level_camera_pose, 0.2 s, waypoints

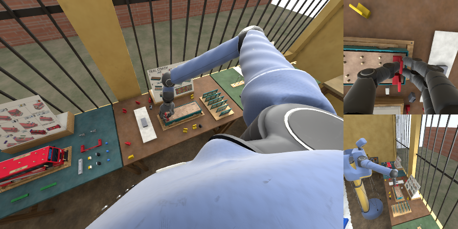R -45 801 500, -9 100 -2, -92 -9 -39, 2, tips 0 -12 176, 15 12 178, -15 12 178. Base. Head -27 57. Camera 918, 0 84 55, 100 0 0
R489700375491600498408491461002t500500500i500500500m500500500 B500500500 E500500

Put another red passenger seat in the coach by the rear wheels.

R489701375491600498408491461000t500501500i500499500m500499500
